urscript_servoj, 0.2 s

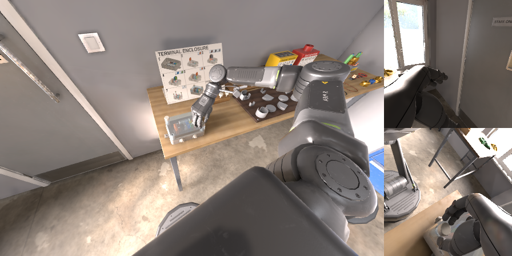R joints 96 69 -108 98 128 -71 -86, 375 -304 89, 0 -1 -100, -24 97 -1, 29, tips 15 24 125, 23 69 125, 6 69 125, -10 40 66, -22 39 59. L joints 77 121 -30 139 75 -72 102, 294 443 449, 74 -9 -66, -40 -86 -33, 96, tips 15 12 123, 21 -106 124, 4 -106 125, -13 -107 122, -28 -104 102. Torso joints 347. Base. Head -32 50. Camera 59 -41 553, 53 -34 -78, -54 -84 0
servoj([1.6678, 1.2101, -1.8785, 1.7085, 2.2296, -1.2392, -1.5021]) # right
rq_move(177) # right
set_thumb([0.015, 0.024, 0.125]) # right
set_index([0.023, 0.069, 0.125]) # right
set_middle([0.006, 0.069, 0.125]) # right
set_ring([-0.010, 0.040, 0.066]) # right
set_little([-0.022, 0.039, 0.059]) # right
servoj([1.3400, 2.1175, -0.5239, 2.4296, 1.3147, -1.2503, 1.7796]) # left
rq_move(0) # left
set_thumb([0.015, 0.012, 0.123]) # left
set_index([0.021, -0.106, 0.124]) # left
set_middle([0.004, -0.106, 0.125]) # left
set_ring([-0.013, -0.107, 0.122]) # left
set_little([-0.028, -0.104, 0.102]) # left
set_torso([0.347])
set_base([0.000, 0.000, 0.0000])
set_head([-0.5646, 0.8811])

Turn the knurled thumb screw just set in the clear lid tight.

servoj([1.6665, 1.0625, -1.8872, 1.5945, 2.2370, -1.4895, -1.8628]) # right
rq_move(176) # right
set_little([-0.021, 0.039, 0.059]) # right
servoj([1.3419, 2.1189, -0.5239, 2.4294, 1.3169, -1.2499, 1.7780]) # left
